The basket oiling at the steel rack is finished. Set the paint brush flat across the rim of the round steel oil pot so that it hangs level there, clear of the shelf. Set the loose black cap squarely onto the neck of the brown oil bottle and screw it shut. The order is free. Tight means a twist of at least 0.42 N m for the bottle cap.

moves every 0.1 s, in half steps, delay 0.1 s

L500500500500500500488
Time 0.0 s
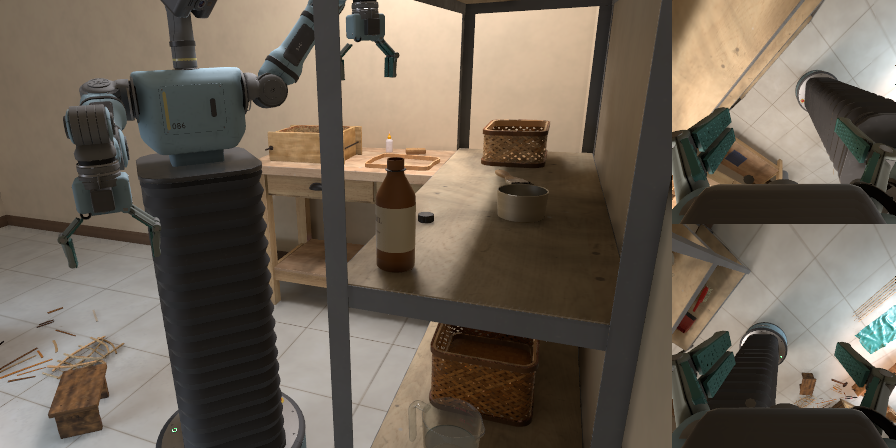C519 R403582451500600500407500463120e382543504 L520517571500600500407500463120e498467626

L512516499499500497500
L532540497496502494478
L554560494494502488500
L568574492493502486484
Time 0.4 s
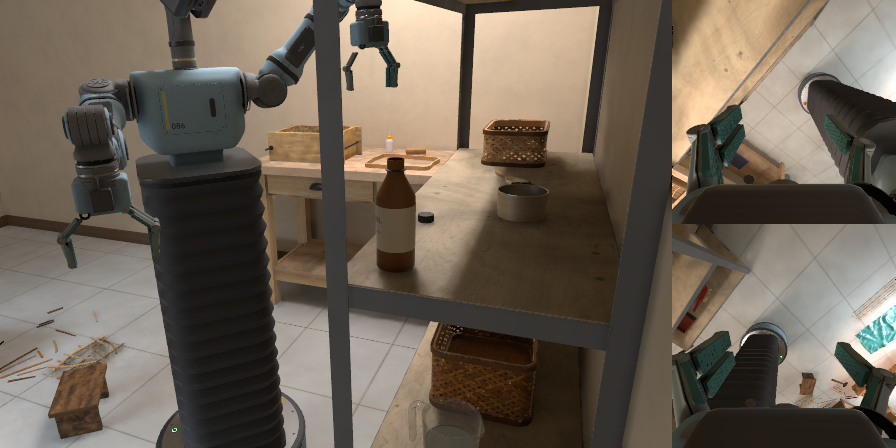C519 R403582451500600500407500463120e382543504 L524522571503600498407502464096e501470627

L573582490492504483500
L574580488492504483484
L578574488491502482500
L584566491491500482500
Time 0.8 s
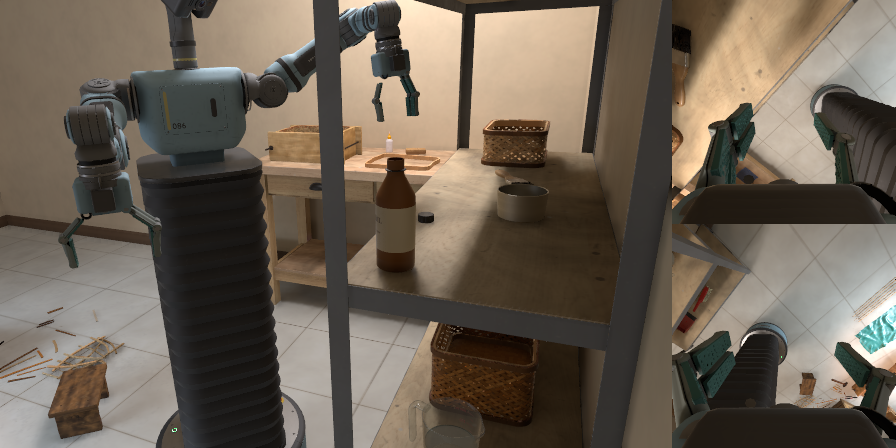C519 R403582451500600500407500463120e382543504 L541540568513599492406509466073e513485630

L590554496490500484500
L599544505491498487500
L602534513490496489500
L604530518488496488500
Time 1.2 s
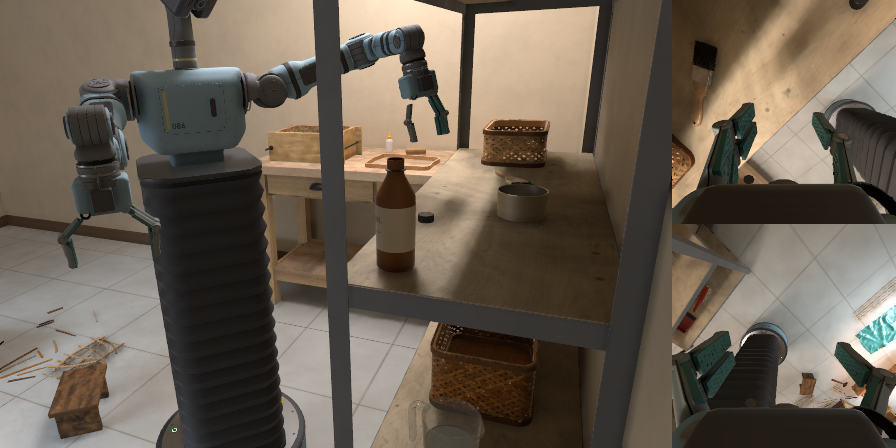C519 R403582451500600500407500463120e382543504 L561551568520597485408514464072e521501630

L605528525486496487500
L603528531485496484500
L600528536484496483500
L598532542484496483500
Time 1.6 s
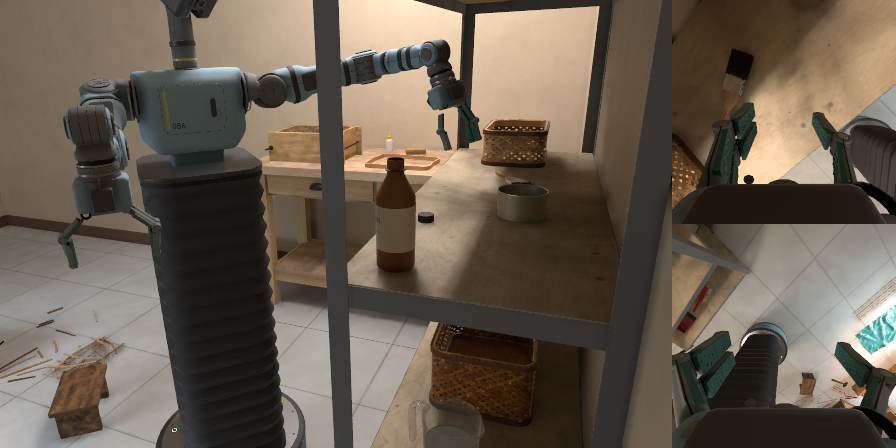C519 R403582451500600500407500463120e382543504 L583558574528593474409516461072e524512631

L596534545484494482500
L596538550482494478500e505536494
L586544547482492478500e503524495
L575542547482492478500
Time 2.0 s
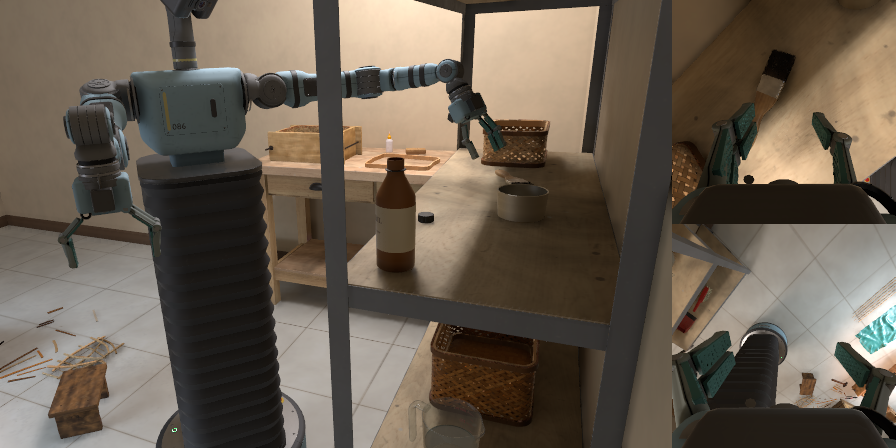C519 R403582451500600500407500463120e382544504 L604568586540583461413521455072e525524630

L554532535487492481500
L533526520493494488500
L517512510497496492500
hold
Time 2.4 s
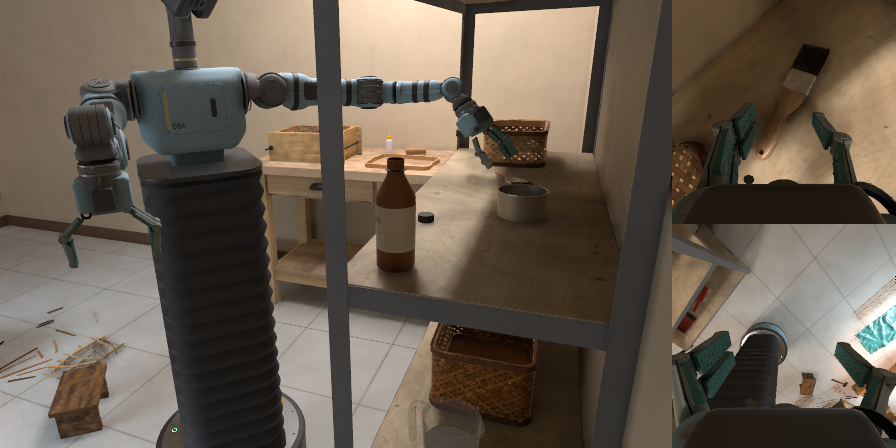C519 R403582451500600500407500463120e382543504 L612573591548576456416525451072e525530629

L502500501
hold
hold
L507506499495498497500
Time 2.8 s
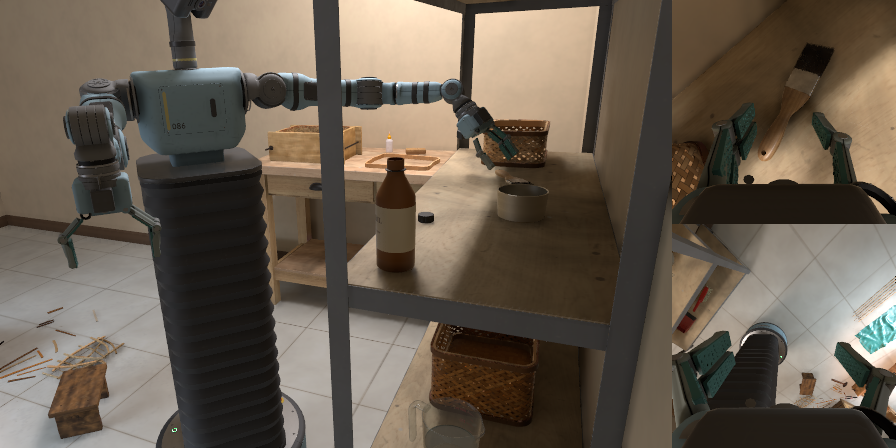C519 R403582451500600500407500463120e382543504 L612573591550575457417526450072e525530629

L520516496490498493500
L523526493489498490500
L518534491491496491500
L511530496
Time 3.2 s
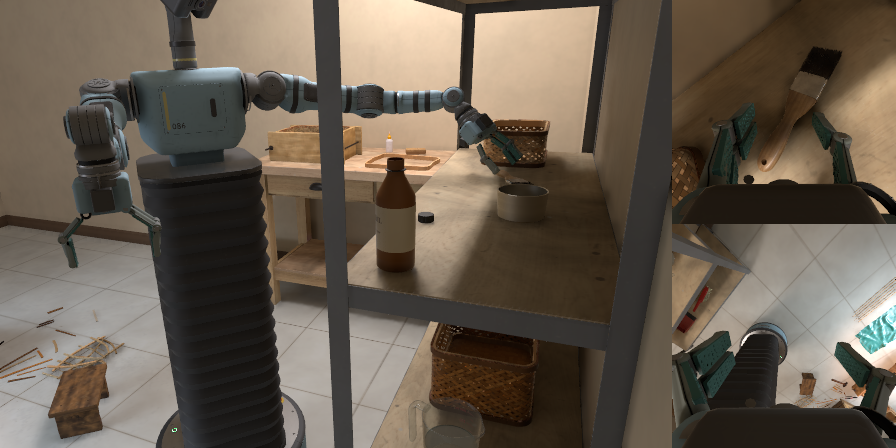C519 R403582451500600500407500463120e382543504 L616579590554569452419526447072e525537625

L504520500
L500512500
hold
L500502500
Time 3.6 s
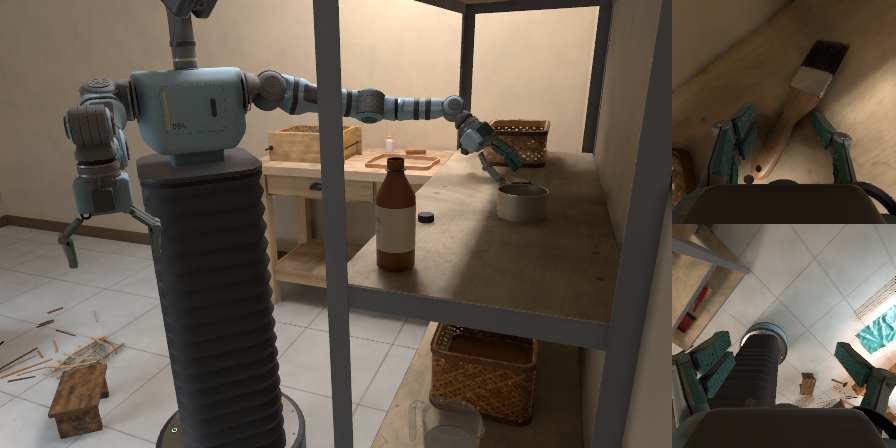C519 R403582451500600500407500463120e382543504 L617582589555568452420527446072e525539623

hold
L500502500
L500502500498500499460
L500502500498500499460
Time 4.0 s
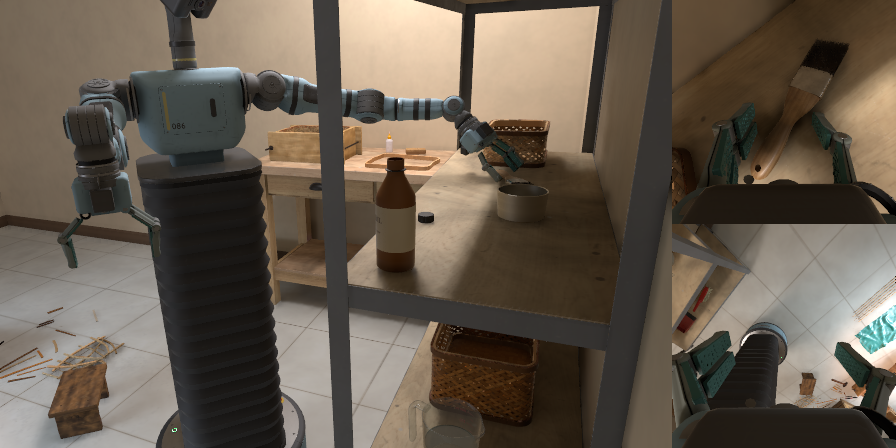C519 R403582451500600500407500463120e382543504 L617582589555568452420527446069e525539623

L502504501500500500460
L502502501502500501460
L500502500502500501490
L500502500500500500490
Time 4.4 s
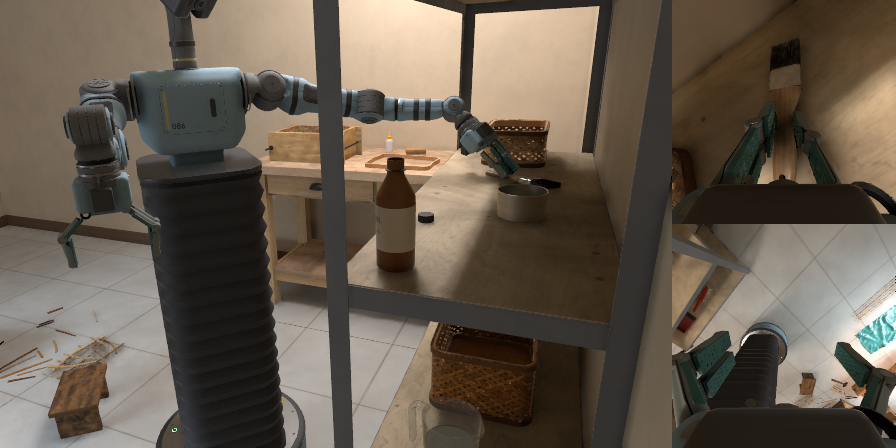C519 R403582451500600500407500463120e382543504 L617582590555568452420527446022e525539622

L500502500500500500490
L500500500500500500487
hold
hold
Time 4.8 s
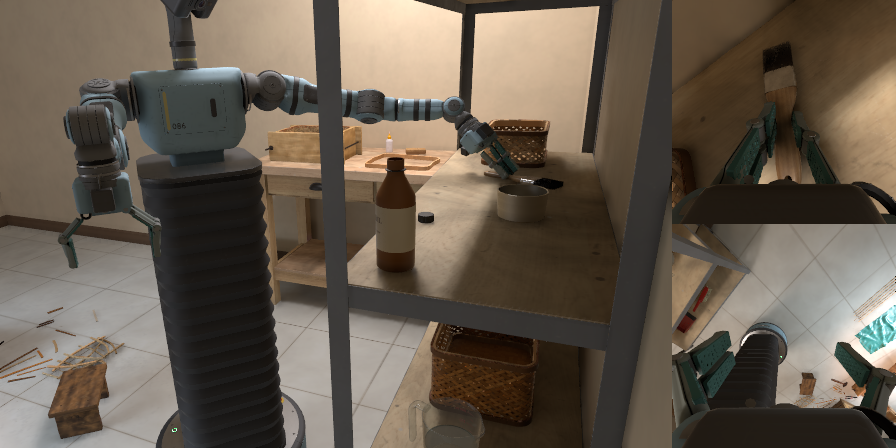C519 R403582451500600500407500463120e382543504 L617582589555568452420527446021e525539623

L500488500
L499474497
L497448479500504500500
L492428456500508500500
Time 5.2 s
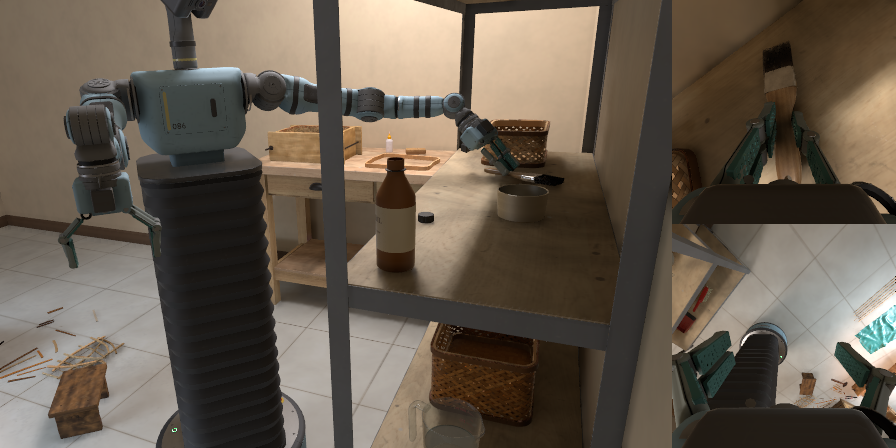C519 R403582451500600500407500463120e382543504 L617577588554569452419527447021e526537624

L484436431498512499500
L477456407498514499500
L475470398498512499500
L474474395498512499500
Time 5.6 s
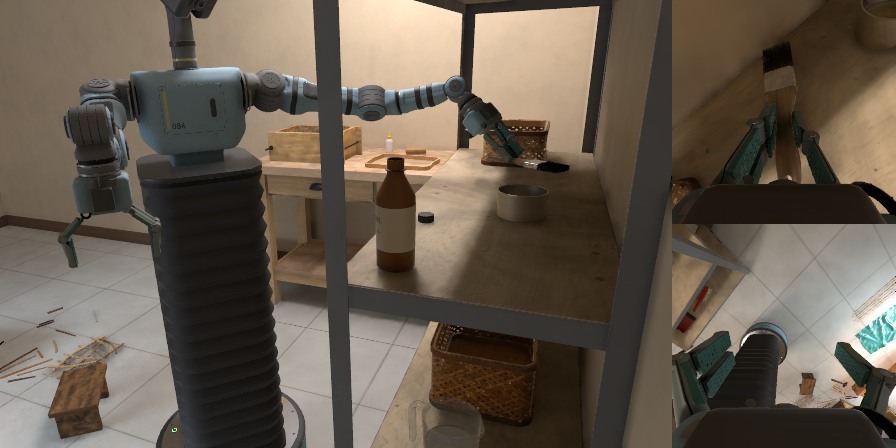C519 R403582451500600500407500463120e382543504 L613567573551569448416527453021e526536619

L473476399498512499500
L469474401498510499500
L465474402498508499500
L465476406498508499500
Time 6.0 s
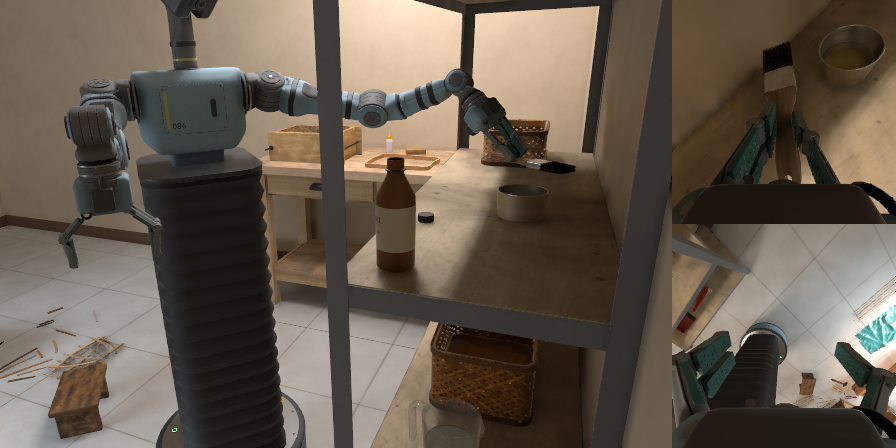C519 R403582451500600500407500463120e382543504 L607561550547569445413527460021e527539606

L465478410498506499500
L467482420498506499500
L476488447
L488494474
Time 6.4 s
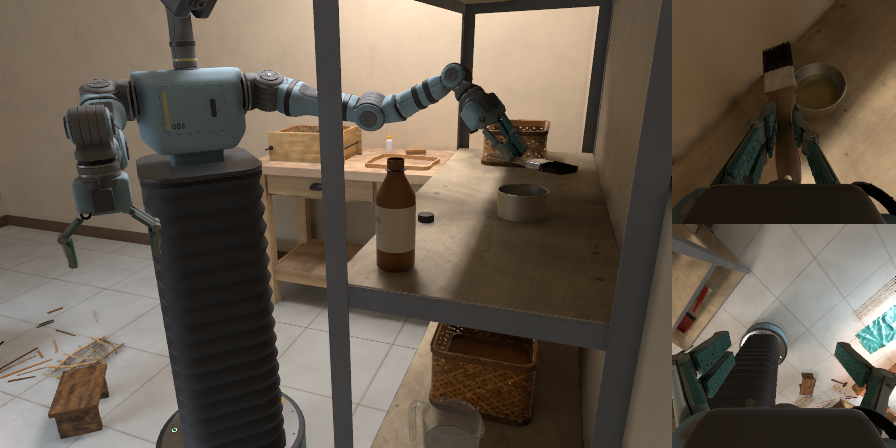C519 R403582451500600500407500463120e382543504 L600557532544569442411527464021e525539593

L494498493
hold
hold
hold
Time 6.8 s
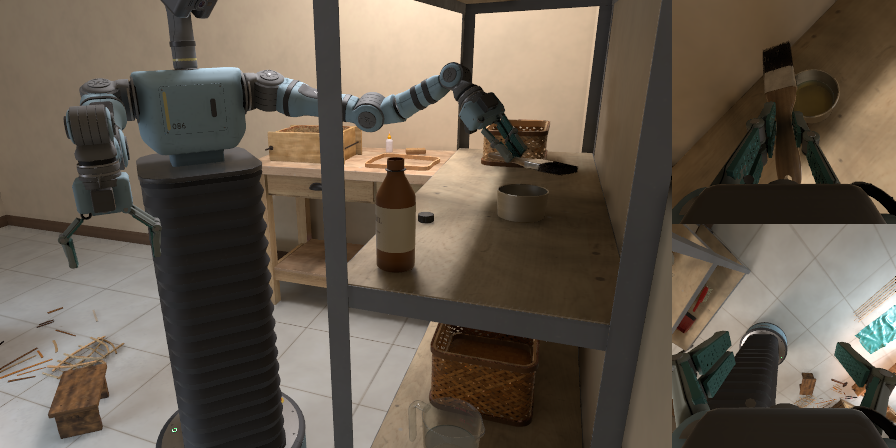C519 R403582451500600500407500463120e382543504 L599557530544568442411527464021e524539591

L487506476500502500500
L477514451
L474524443500502500500
L475532450498504499500
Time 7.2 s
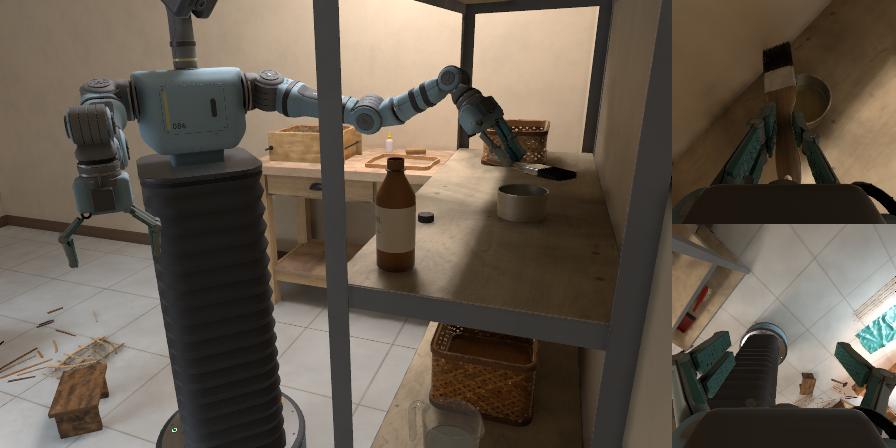C519 R403582451500600500407500463120e382543504 L595560522543569442410527465021e522541586

L483534470498502499500
L494530490
L499520502
L500512504
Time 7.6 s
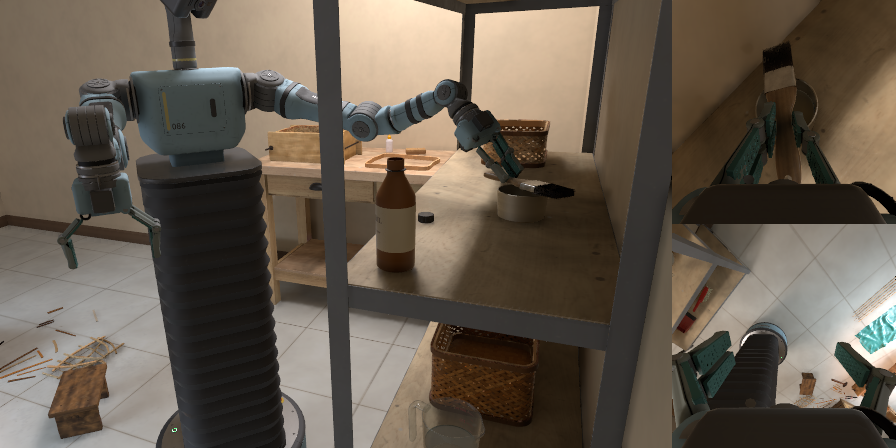C519 R403582451500600500407500463120e382543504 L593567518543568441410527465021e521545585

hold
hold
hold
hold
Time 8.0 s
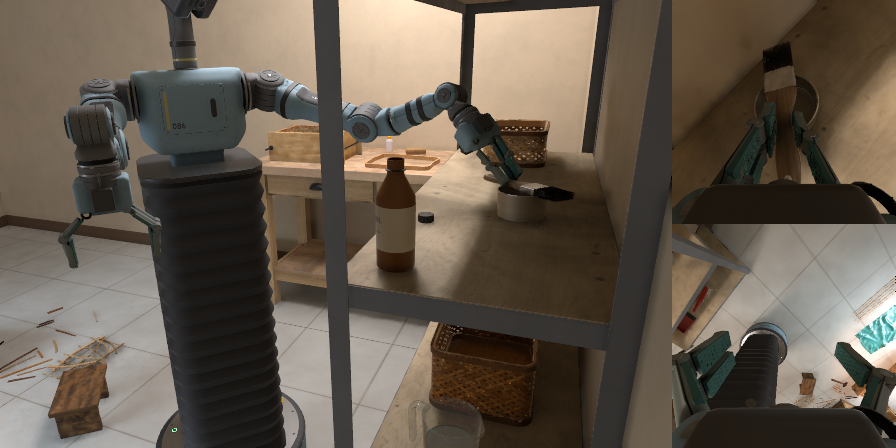C519 R403582451500600500407500463120e382543504 L593567518543568441410527465021e521545585

L500498500500500500517
hold
hold
hold
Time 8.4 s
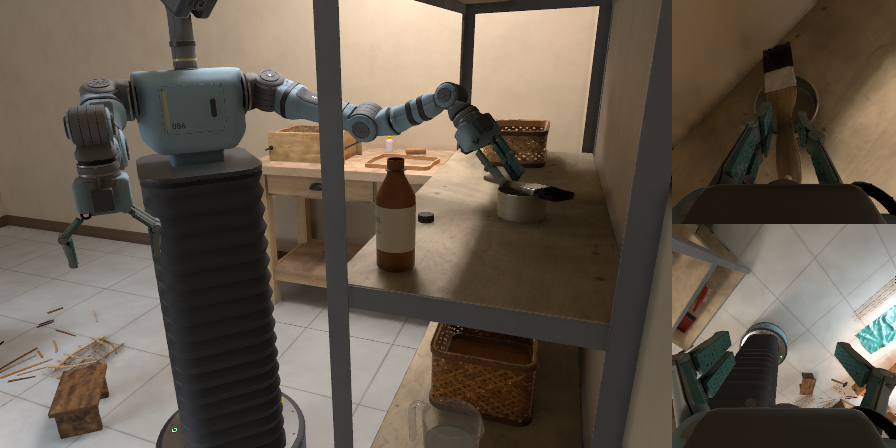C519 R403582451500600500407500463120e382543504 L593567518543568441410527465038e521545585

L499498502500500500512
L500492500
L498482499
L492464498497506501500
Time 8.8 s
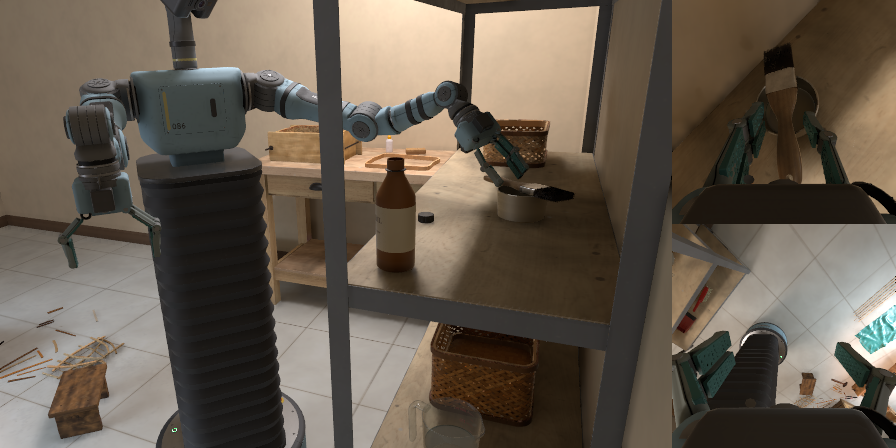C519 R403582451500600500407500463120e382543504 L593566518543568441410527465050e521545585

L482452496495512502500
L459462489491520505500
L436480481490526506504
L421502480490532511500
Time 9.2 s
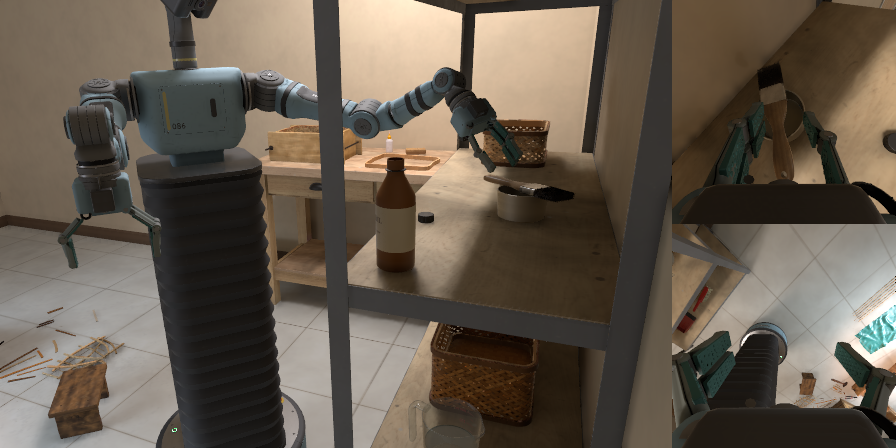C519 R403582451500600500407500463120e382543504 L585558516533566432406523476054e522544587

L415520484493534514504
L411532491494532517500
L411536496496530518503
L420534500499526517500
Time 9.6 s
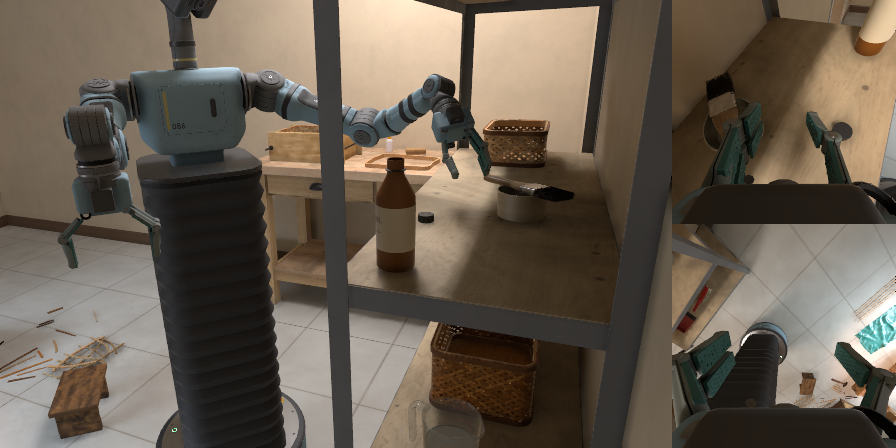C519 R403582451500600500407500463120e382543504 L569562514513565425401514494060e522550593

L435528502500522513500
L456518504500514509500
L477510502499508506500
L489506499
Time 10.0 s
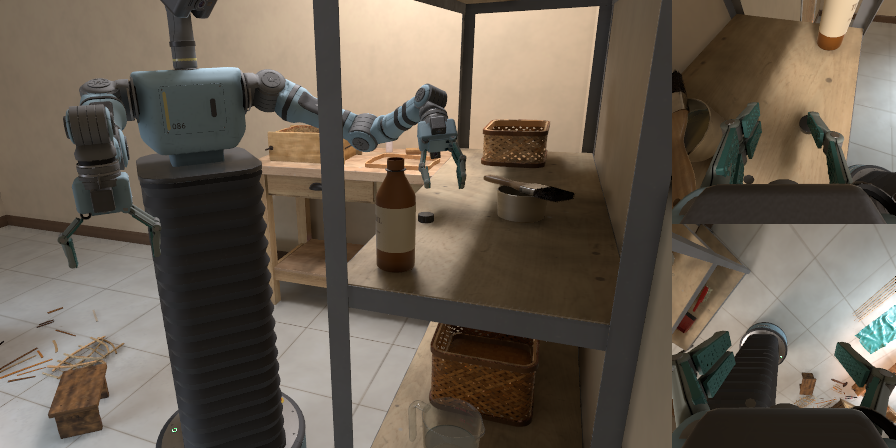C519 R403582451500600500407500463120e382543504 L557567514499565424400506507061e521554599

hold
hold
hold
L484514497501504503500
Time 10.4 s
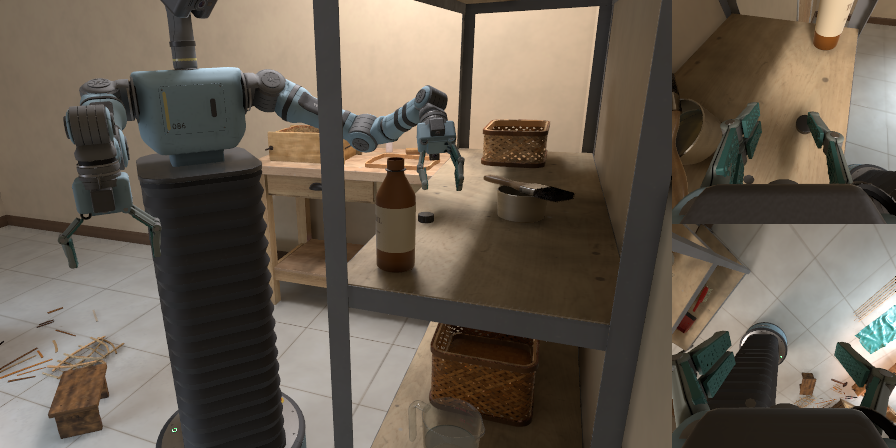C519 R403582451500600500407500463120e382543504 L556568514498565424400505508061e521554598

L471528491500506504500
L461540488499508506500
L459546488499508506500
L473542492500506504500
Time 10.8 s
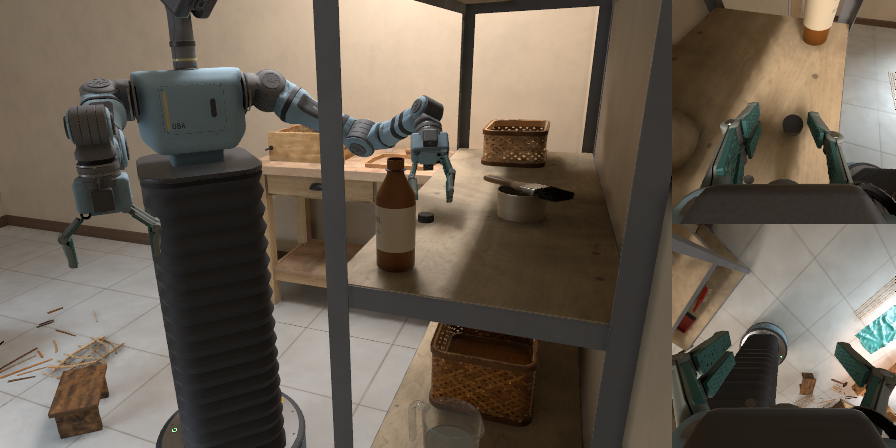C519 R403582451500600500407500463120e382543504 L549576511491565424401501513061e518559599

L487532499
L495520502499502502500
L499510502
L500506500
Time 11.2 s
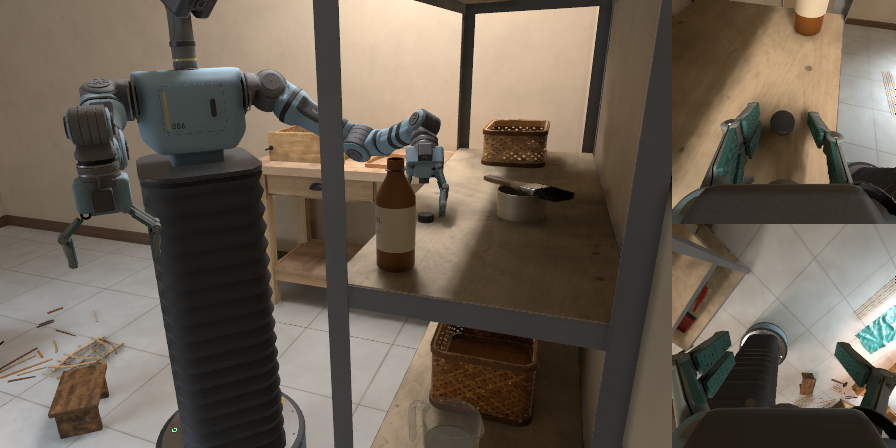C519 R403582451500600500407500463120e382543504 L547581511489564424401500515061e517561599

L500502500
hold
L500498500502500501460
L500500500500500500460
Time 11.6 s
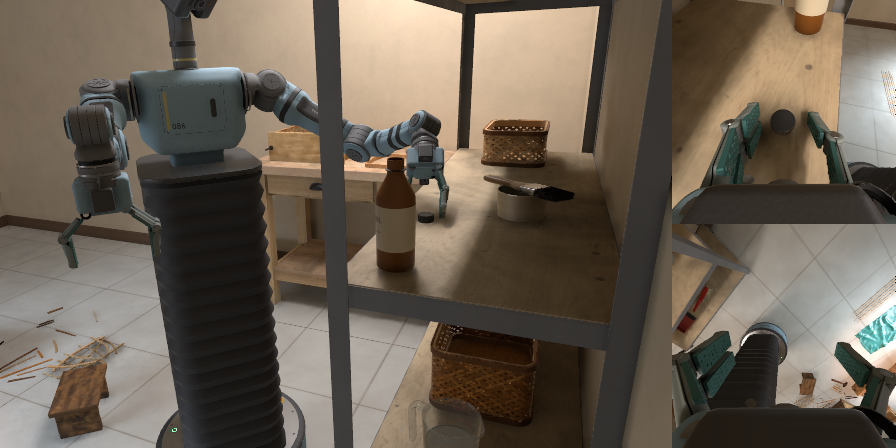C519 R403582451500600500407500463120e382543504 L547582511489564424401500515061e517562599

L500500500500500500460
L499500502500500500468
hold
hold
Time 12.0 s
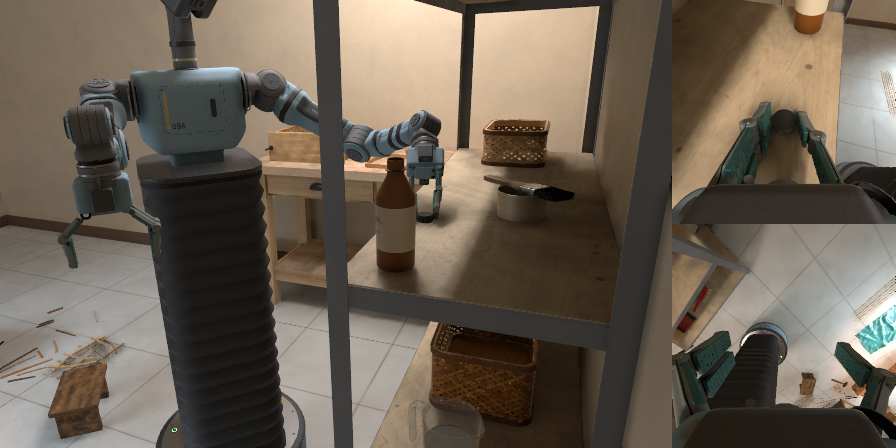C519 R403582451500600500407500463120e382543504 L547582511489564424401500515032e517561599

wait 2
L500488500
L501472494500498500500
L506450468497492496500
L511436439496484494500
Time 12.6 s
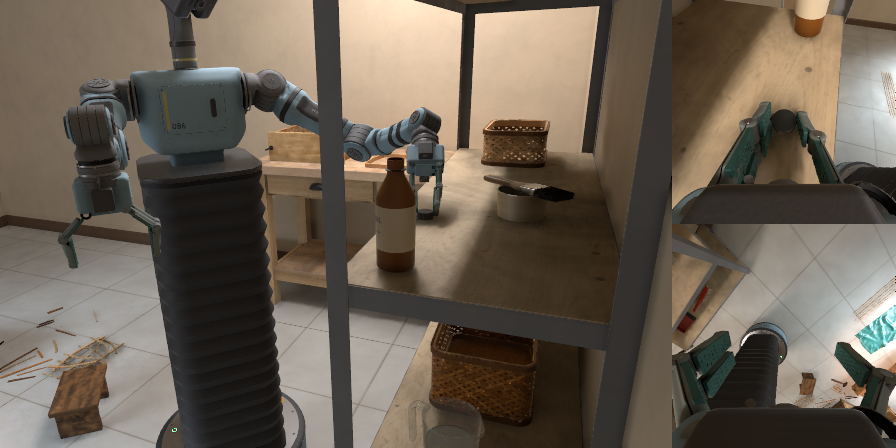C519 R403582451500600500407500463120e382543504 L548579510489564424401500514032e518561598

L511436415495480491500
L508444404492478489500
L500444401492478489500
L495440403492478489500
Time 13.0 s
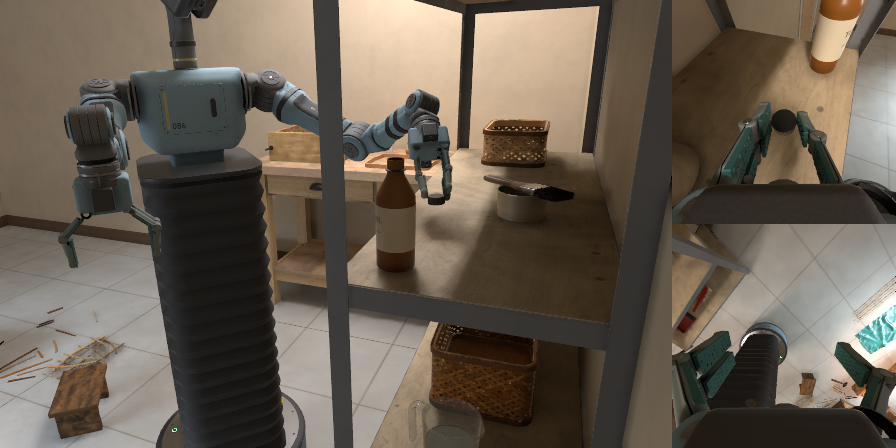C519 R403582451500600500407500463120e382543504 L550565492504562421400506500033e512555576

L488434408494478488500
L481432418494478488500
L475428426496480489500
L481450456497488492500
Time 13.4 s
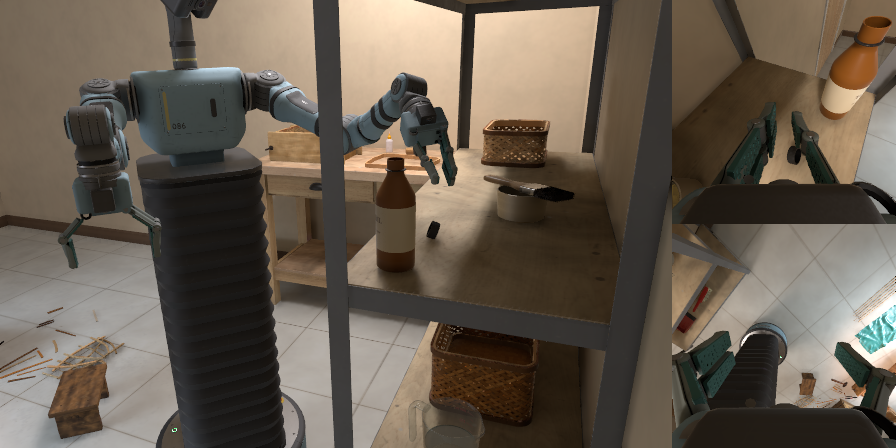C519 R403582451500600500407500463120e382543504 L548553474518559421402511487020e505548562

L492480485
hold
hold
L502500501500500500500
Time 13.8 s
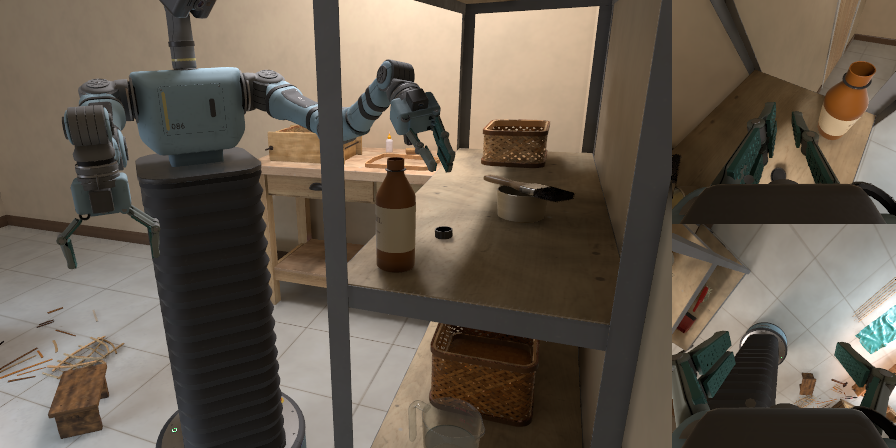C519 R403582451500600500407500463120e382543504 L545547469524557421403515481020e502544556

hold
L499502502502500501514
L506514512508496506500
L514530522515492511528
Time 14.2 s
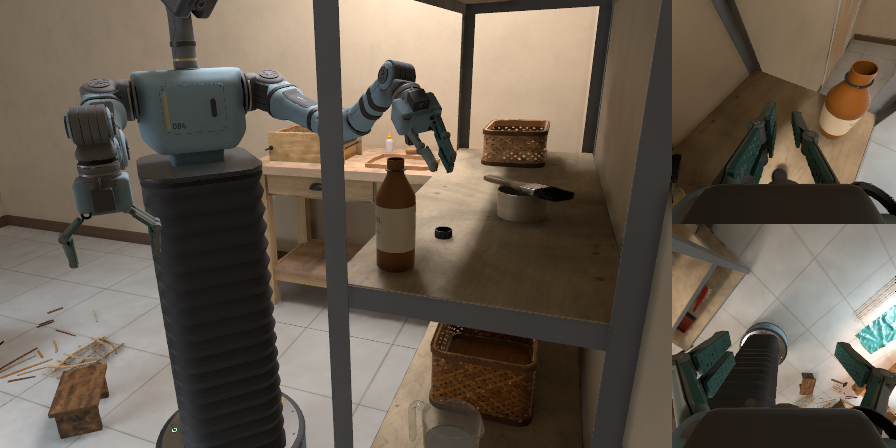C519 R403582451500600500407500463120e382543504 L546547469524558422403514481020e502543556

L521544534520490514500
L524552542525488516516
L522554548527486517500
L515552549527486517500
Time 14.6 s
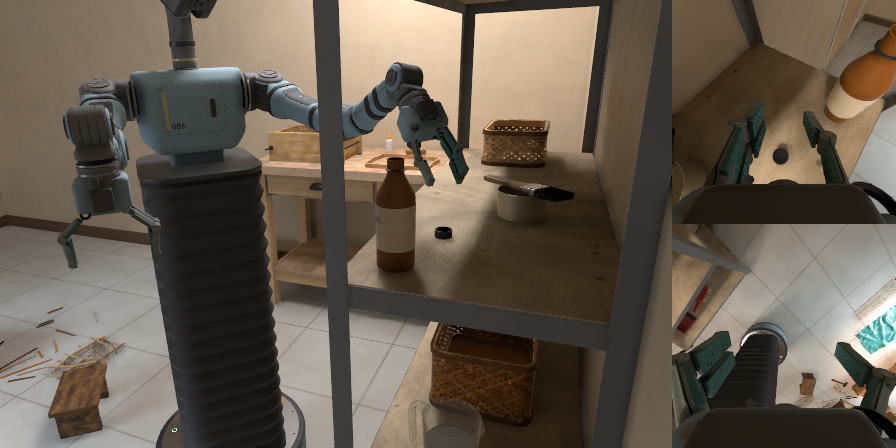C519 R403582451500600500407500463120e382543504 L550556475522570432403508476056e503541557

L508552544525486516500
L503548535521488512500
L501534521513494506500
L498520508507498503500
